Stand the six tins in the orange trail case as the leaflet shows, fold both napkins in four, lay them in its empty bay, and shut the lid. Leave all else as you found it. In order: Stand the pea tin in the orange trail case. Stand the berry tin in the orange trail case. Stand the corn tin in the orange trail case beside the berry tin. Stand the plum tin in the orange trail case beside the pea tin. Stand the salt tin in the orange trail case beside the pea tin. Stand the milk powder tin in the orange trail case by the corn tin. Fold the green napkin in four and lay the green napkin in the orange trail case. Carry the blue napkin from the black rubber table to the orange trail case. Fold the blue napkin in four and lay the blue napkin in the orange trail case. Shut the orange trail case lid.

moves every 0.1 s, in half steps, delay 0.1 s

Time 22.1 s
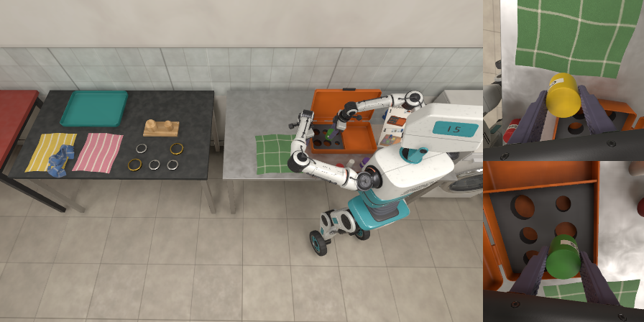C561 R644854490487599504475500403051e725767484 L596842470513599504470500595050e567769395

R504552498e492522502
R502540499
R500532500
R500534500
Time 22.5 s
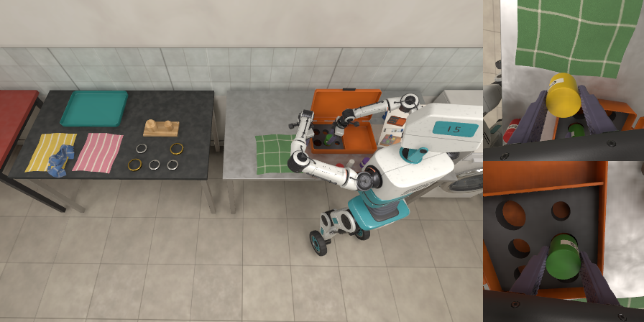C561 R645867489487599504475500403050e724773485 L596842470513599504470500595050e567769395

R500534500
R499520498
hold
hold
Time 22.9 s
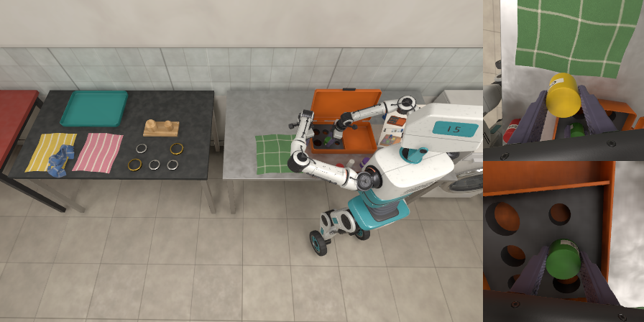C561 R645874489487599504475500403050e723777485 L596842470513599504470500595050e567769395

hold
R501500502500500500510
hold
hold
hold
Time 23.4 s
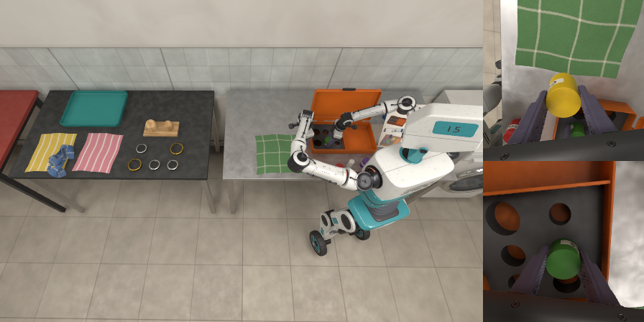C561 R645873489487599504475500403050e723777485 L596842470513599504470500595050e567769395

hold
hold
R500496500
R500480500
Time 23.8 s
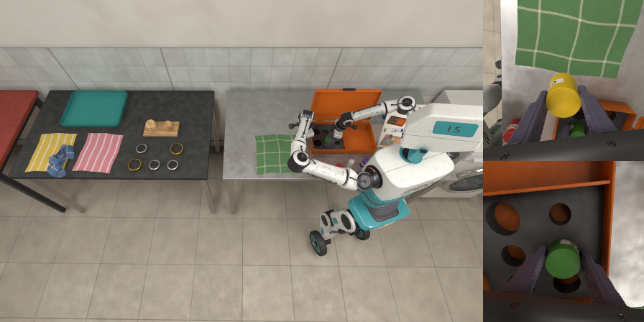C561 R645873489487599504475500403060e723777485 L596842470513599504470500595050e567769395

R501460497
R503438492500498500500
R504428480499494503506e519450498
R514450449499486507500
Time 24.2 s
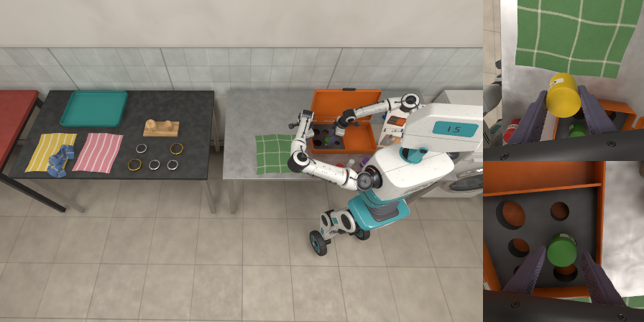C561 R645863488486599504476500403060e725772485 L596842470513599504470500595050e567769395

R525484416500476509511
R529500401501472511500
R528502399499470512505e526482504
R528504397497470512500e521484502
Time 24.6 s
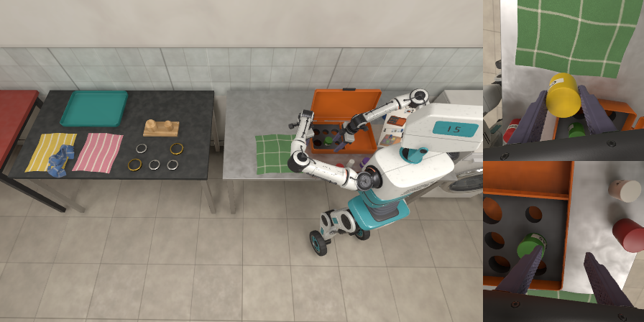C561 R651859470478598501494500400077e732765486 L596842470513599504470500595050e567769395

R528504399499472512505e513488500
R528502403499472512500e506492499
R525502411498474510500e502494499
R521502431499480507500
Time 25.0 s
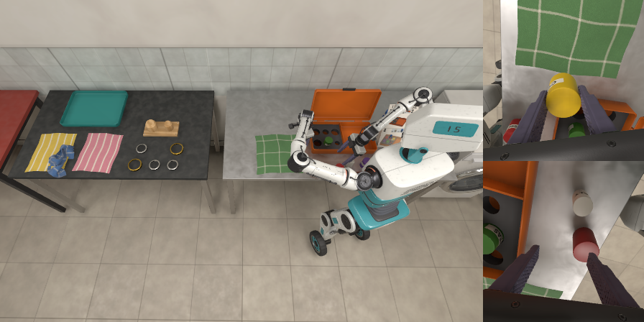C561 R656859448469595495515500401082e735761486 L596842470513599504470500595050e567769395

R515502451498486505500
R506500475
R503500492498498501503
hold
